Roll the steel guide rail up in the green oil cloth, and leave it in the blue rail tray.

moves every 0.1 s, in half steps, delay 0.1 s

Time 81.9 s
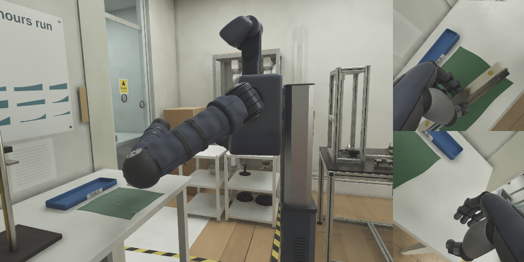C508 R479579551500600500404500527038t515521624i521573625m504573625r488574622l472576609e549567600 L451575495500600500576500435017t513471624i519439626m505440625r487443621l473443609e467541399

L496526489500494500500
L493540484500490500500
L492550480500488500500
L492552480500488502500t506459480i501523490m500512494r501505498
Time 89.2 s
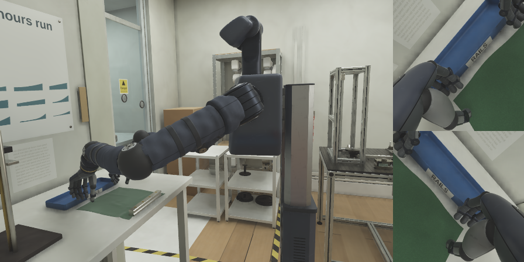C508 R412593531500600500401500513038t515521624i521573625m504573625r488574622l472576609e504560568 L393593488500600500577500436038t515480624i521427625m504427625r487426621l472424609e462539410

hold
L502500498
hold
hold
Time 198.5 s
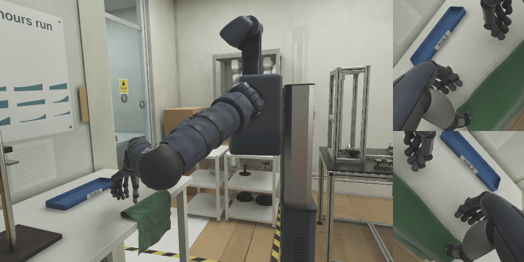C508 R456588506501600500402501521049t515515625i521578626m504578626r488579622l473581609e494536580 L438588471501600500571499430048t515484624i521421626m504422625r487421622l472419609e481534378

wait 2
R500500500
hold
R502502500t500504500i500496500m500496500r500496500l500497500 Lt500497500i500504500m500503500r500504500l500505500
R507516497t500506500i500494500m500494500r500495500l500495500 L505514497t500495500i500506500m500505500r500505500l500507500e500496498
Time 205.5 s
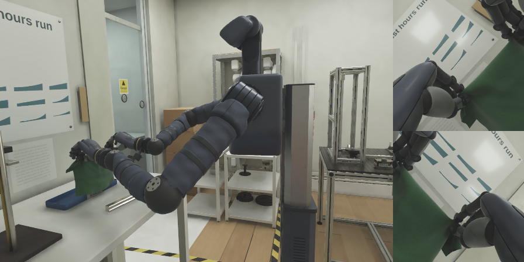C508 R402555531421550537445417495000t519549621i522559627m505539619r488550619l472549609e493529582 L386555496421550537532583455000t521457623i523445627m505458623r488454620l472451609e478559402

hold
hold
hold
hold
R520494490495502493500 L520494492497502493500
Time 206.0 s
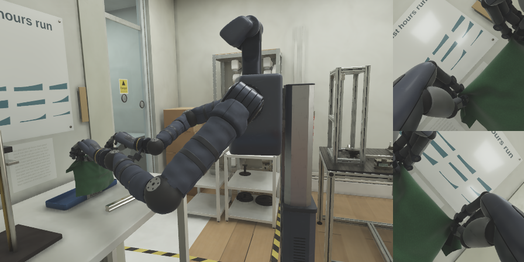C508 R402555531421550537445417495000t519549621i522559627m505539619r488550619l472549609e493529582 L386555496421550537532583455000t521457623i523445627m505458623r488454620l472451609e478559402

R543490480491504484500 L540488482491504484500
R563484470488504477500e499490504 L561482470486506477500t497482492i496519493
R575480464487506475500e496490499 L573480464486508471500t497478490i496521492m500502499r500501500
R579478461485506472500e494494491 L577480463484508468500t499474487i498523490m500503498
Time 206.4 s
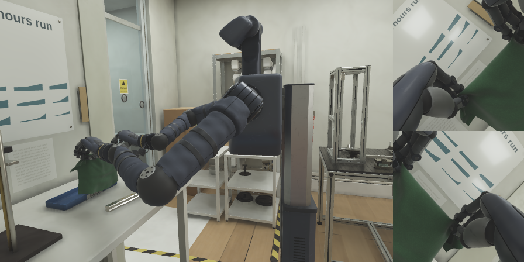C508 R410554527428559535437423501000t519549621i522559627m505539619r488550619l472549609e493528583 L393553492428559535539577450000t520457623i521445627m505458623r488454620l472451609e476547392

R579484461486506471500e491498484 L575482464482506468500t501470484i499525489m501504498r500502499
R577486463484508468500e490504480 L570486465482506468500t501467481i498527487r501502499
R573488464484508468500e489508473 L566490467482508468500t502465478i498530485m501504497r501502499
R569492463484508468500e488510469 L561494470482508468500i497530486
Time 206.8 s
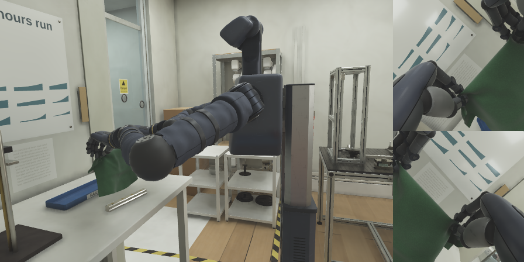C508 R428550519444577530422438512000t519549621i522559627m505539619r488550619l472549609e491528581 L410550484445578530552560439000t520456623i521444627m504460621r488456620l472451609e477528379

R565498462482508468500m500499500e489514465 L555498470482508470500
R561502463482506470500e488504469 L549502471482508470500t501466479
R556506466482506470500t502528482e482464480 L544506474482508470500
R546514473482508470500e483458484 L534518482482506470500
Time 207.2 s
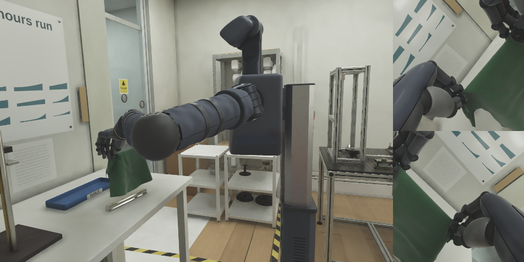C508 R443550510464591521411460523000t519550621i522559627m505538620r488550619l472549609e489529574 L423550477466592521560538429000t520456623i521444627m505462620r489457619l472451609e480517373

R532524482483508472500e493484493 L518530493483506474500
R504538499488504479500i497470486e502492511 L494542507489504482500t501468481i497529487m500501500
R478548516492502488500e505478526 L474548519494500491500t500472484i497527488m500500501r500499500
R464550527495500495500e508478530 L464550525497500495500t498479490i498522491m500498502r499498501
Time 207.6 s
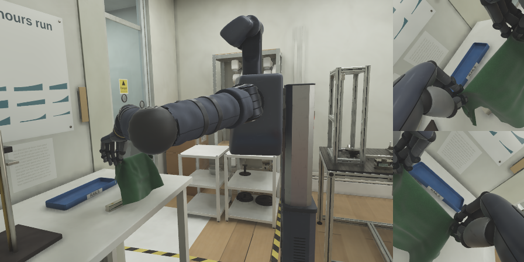C508 R450556506483598512407480530000t519550620i522560627m505538620r488550619l472549609e487524573 L428557474484598511562519424000t520456623i521444627m505462620r489457619l472451609e478515375

R461548529497500495500e510494529 L462546527496500497500t497485494i498518493m500496502r499497501
R462546527 L462542527496500497500
R462542527498500498500 L462542527498500498500t498481491i498521492m500498501r500499500
R460542527496500497500 L462542527499500496500t497485493i497519493
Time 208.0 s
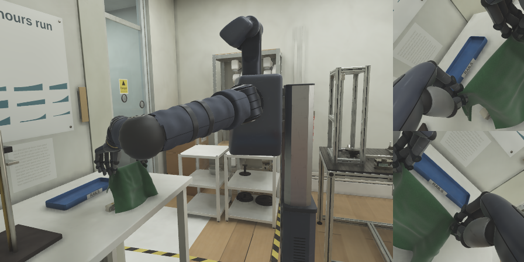C508 R442567512487599509406485531000t519550620i522560627m505538620r488550619l472549609e489522579 L420567480487599508562515423000t520456623i523444627m505459622r488455620l472451609e471519383

R459542528495500495500 L462542527497500495500t498481491i496521492
R461542529495500495500 L461540529497500495500t497485493i496518493r500499501
R461540529495500495500 L461540529497500495500t498481491i496520492
R462538527497500495500 L462538527497500495500t499477489i497523491m500501500r500501500
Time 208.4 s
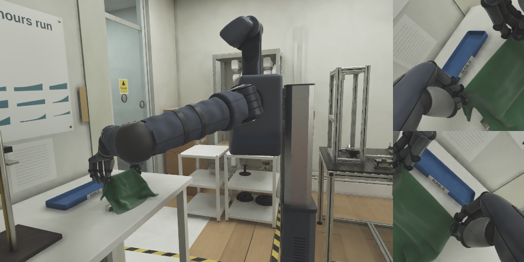C508 R434576517491599506406489532000t519551620i522560627m505538620r488550619l472549609e492526582 L411576486491599507563511423000t520457623i522444627m505459622r488454620l472451609e465524392

R462538525497500495500 L464538525495500495500t499481491i499521492m499500500e476506546
R465538523495500495500 L467536522495498495500t499483492i499520492m500499500
R469534522495500495500 L469532520497498495500t500479490i501522492m500499500
R476530520495500495500 L474530517497500495500i503520493
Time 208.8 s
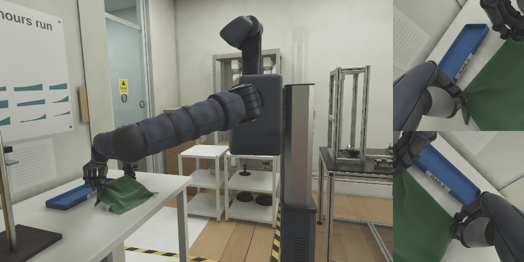C508 R426584523495600504405494532000t519551620i522560627m505538620r488550619l472549609e493529583 L404584491496600503563505423000t518457623i516445626m505460621r488455620l472451609e460526402

R478524516497500495500 L478524516497500495500t498484493i501518494m500498501
R483520513497500495500 L483518513496500497500m500499501
R488516510 L488514508496500497500i493514494
R493510505 L493508505t500481492i498518493
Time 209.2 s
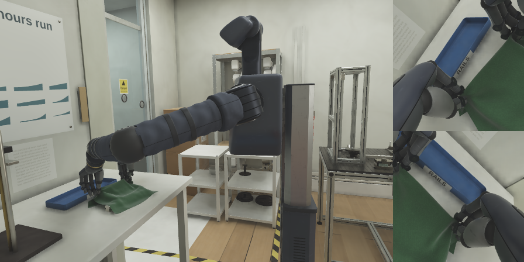C508 R421590526499600501405499532000t519551620i522560627m505538620r488550619l472549609e494532583 L399590495499600501563501423000t517458623i522446627m505459622r488455620l472451609e458528410

Lt500482493i499518494
Lt500483493
hold
Li498518493
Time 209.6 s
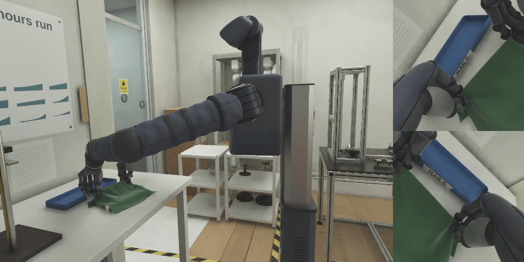C508 R420591527500600500405500532000t519551620i522560627m505538620r488550619l472549609e494532583 L398591495500600500563500423000t519457624i522444627m505459622r488455620l472451609e457529411

hold
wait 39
R498504498 L499506496
R497510493 L495512493
R496516491 L494518491
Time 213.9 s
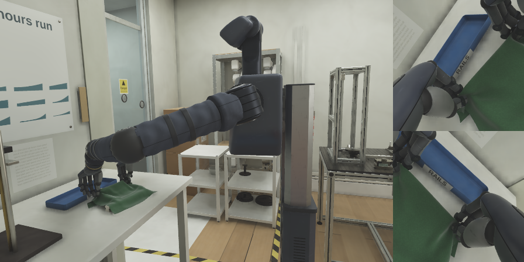C508 R420592527500600500405499532000t519551620i522560627m505538620r488550619l472549609e494532582 L398592495500600500563500423000t518457623i521444627m505459622r488455620l472451609e457529411

R494518491 L492522490
R491518492 L489522492
R489516494 L487516495
R486512497 L484508501
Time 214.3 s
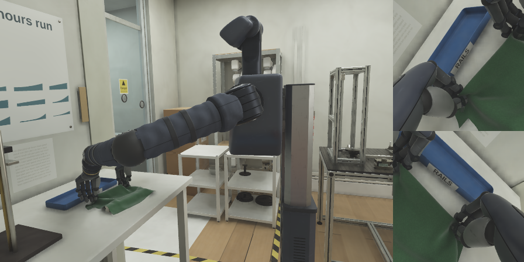C508 R418596525500600500405500532000t519551620i522560627m505538620r488550619l472549609e493534580 L396597493500600500563500423000t518457623i521444627m505459622r488455620l472451609e458531412

R485508501 L483504505
R485504503 L482502509
R485502505 L482502509
R487500505 L486500507
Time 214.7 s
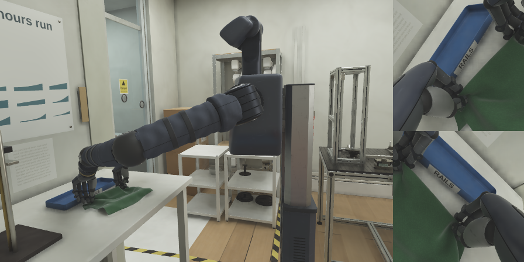C508 R415598525500600500405500532000t519551620i522560627m505538620r488550619l472549609e492535577 L392598494500600500564500423000t518457623i521444627m505459622r488455620l472451609e457532415

R491500504 L491498504
R495498503 L494498501
hold
hold
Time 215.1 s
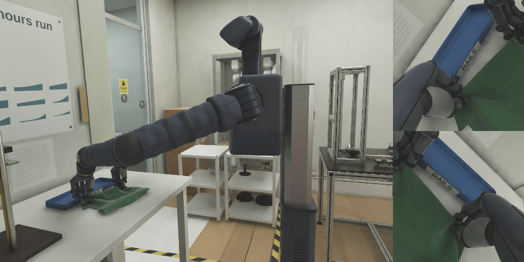C508 R413598526500600500405500532000t519551620i522560627m505538620r488550619l472549609e492535576 L390598494500600500563500423000t518457623i521444627m505459622r488455620l472451609e456532418

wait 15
R505500497
R507502495t500516490i498479491m500506502r499506501l498506501 Lt498493496i499510496m499492502r499493502l498494501
R509502494t498490502i499500498m499524506r499517503l498518502 L502500500t497511500i500493499m499477504r499482502l498481502
R509500494t496468505i498516499m499534507r500522502l500529500 Lt497526501i500481499m499466504r499474501l499473501
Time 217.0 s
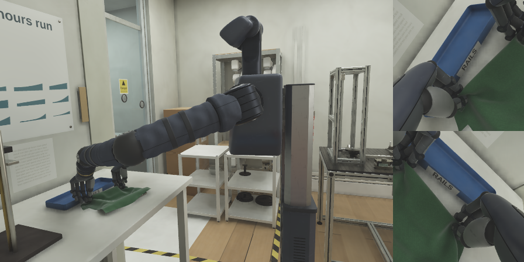C508 R414598525499600500405499532000t519551620i523560627m505539620r488552620l471550610e492535577 L390598495500600500564500423000t518457623i521444627m505458622r488453621l472450609e456532418

R507496495t496463504i498518498m499531503 L505498497t497528502i500480500m500475502r500475500l502478499
R507492495i499517499r500511500 L505494495t499518501i500484499m500485500r500483499
R507486495t500490500i500506499m500508499r500507500l502505499 L507486495l502494499
R509480494 L509480494t500501500
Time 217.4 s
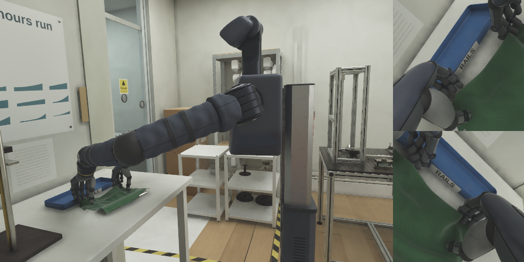C508 R416597524499600500405499532045t515517624i521577625m504576626r488574622l471578610e492535577 L391597494500600500563500423044t515483625i521424626m504425626r487424622l472422610e457532417

R514472491t500501500m500501500 L514472491
R519468488t500501500e496482507 L519468488e504478470
R523472486 L526472485
R529478490 L534480484
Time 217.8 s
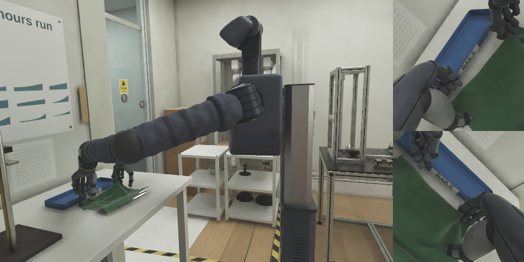C508 R418592522499600500405499532049t515515624i521578625m504579625r488578622l473581609e492533578 L393592492500600500564500423048t515485625i521421625m504422626r487421621l473419609e457529412

R539480488 L544482483
R546482485 L551482478
R549490481 L556488477
R547498481e503502505 L556496477
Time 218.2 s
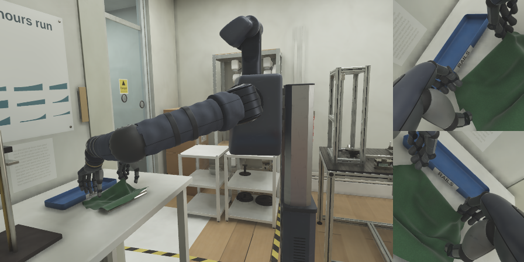C508 R426587519499600500405499532049t515515624i521578625m504579625r488578622l473581609e493532581 L402587488500600500564500423048t515484625i521421625m504422626r487421621l473419609e460526403

R545506481e502504500 L551504478
R542508482e502508498 L547508479
R536508483e502510498 L540508482
R527504487e500506498 L531506486
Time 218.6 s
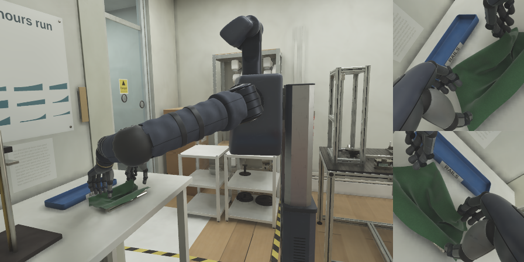C508 R436588515499600500405499532049t515515624i521578625m504579625r488578622l473581609e494533581 L413587483500600500564500423048t515484625i521421625m504422626r487421621l473419609e465526394

R516504493 L518504493
hold
hold
R500500500
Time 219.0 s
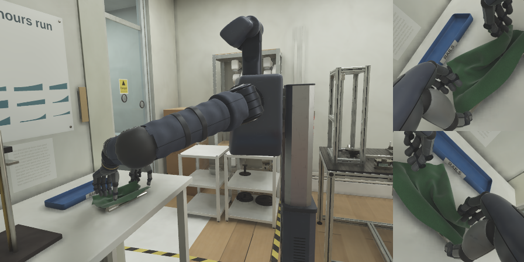C508 R440588513499600500405499532049t515515624i521578625m504579625r488578622l473581609e494534581 L418588481500600500564500423048t515484625i521421625m504422626r487421621l473419609e467526391

hold
R500498500
R488502508
R474504517
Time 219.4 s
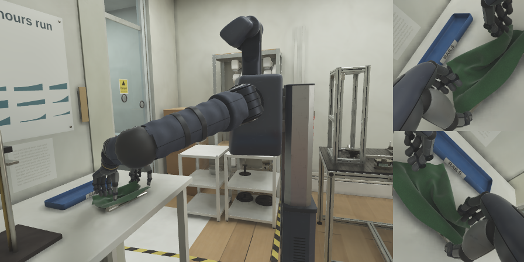C508 R440588513500600500405499532049t515515624i521578625m504579625r488578622l473581609e494534581 L418588481500600500564500423048t515484625i521421625m504422626r487421621l473419609e466526391

R465506521
R463506523
R465506521
R467504520
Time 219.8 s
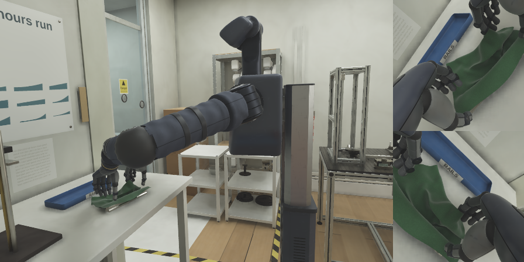C508 R432590518500600500405500532049t515515624i521578625m504579625r488578622l473581609e494534582 L418588481500600500564500423048t515484625i521421625m504422626r487421621l473419609e466526391

R477502514
hold
hold
hold
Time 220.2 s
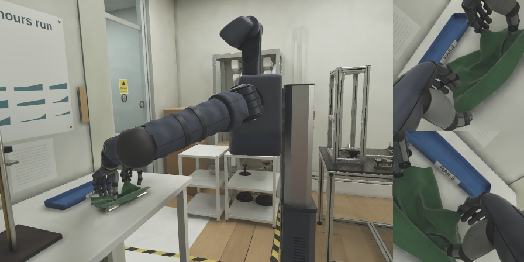C508 R428590520500600500405500532049t515515624i521578625m504579625r488578622l473581609e494534582 L418588481500600500564500423048t515484625i521421625m504422626r487421621l473419609e466526391

hold
Rt500497500i499504501m500495498r500499500
Rt500489501i498513502m500479487r500486494l500494500
Rt500480500i496521500m501468468r501467476l503474492
Rt500478498i495520497m502475460r502466457l506459471
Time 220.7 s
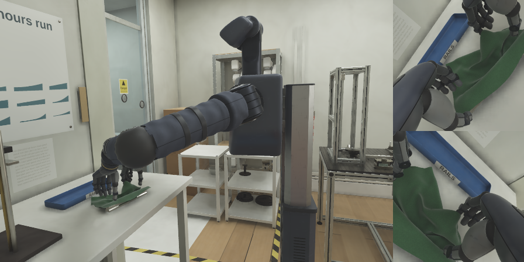C508 R428590520500600500405499532053t515508625i520589627m504562616r488568618l473576609e494534582 L418588481500600500564500423048t515484625i521421625m504422626r487421621l473419609e466526391

Rt500484498i496513497m502488469r503480457l505469456
Rm501499484l502488464
Rm500499492r500499491l500500484
Rr500500495l501500495
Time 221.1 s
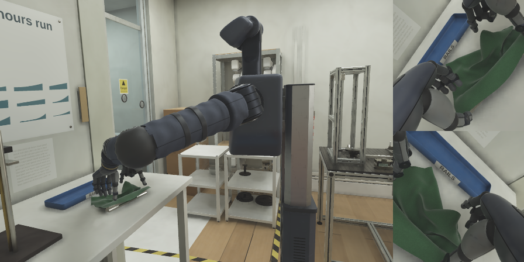C508 R428590520500600500405499532072t515488623i515606624m506545577r490540570l478538564e494534582 L418588481500600500564500423048t515484625i521421625m504422626r487421621l473419609e466526391

Rm500499498r500501496l500501496
Rl501500498
Ri502500500m500500506r500500501l500500499
Ri504500500m499506525r500497515l501497507
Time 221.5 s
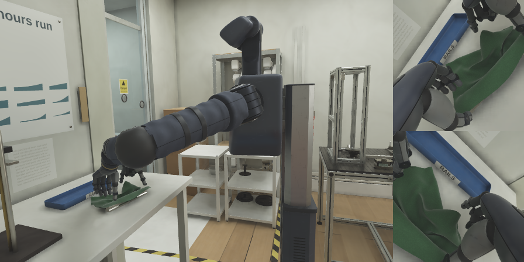C508 R428590520500600500405499532072t515488623i515606624m506543575r490540566l479539560e494534582 L418588481500600500564500423048t515484625i521421625m504422626r487421621l473419609e466526391

Ri505500500m498531544r498515544l500504530
Ri504500500m499555540r496550552l496531546
Rm499549522r497565534l493563533
Rm499531505r500542510l494554511
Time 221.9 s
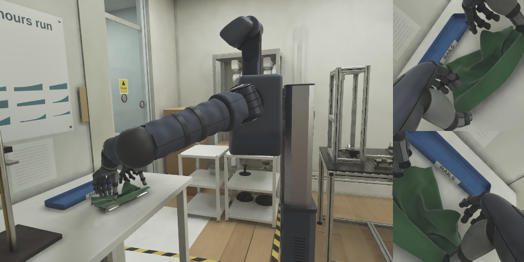C508 R428590520500600500405499532092t515488623i521605624m505585624r487571620l478556604e494534582 L418588481500600500564500423048t515484625i521421625m504422626r487421621l473419609e466526391

Rm500514500r501519498
Rr500509498l499510495
Rr500507499l499507496
R509496496t500512502i500487502m500492500r500492500l500493503
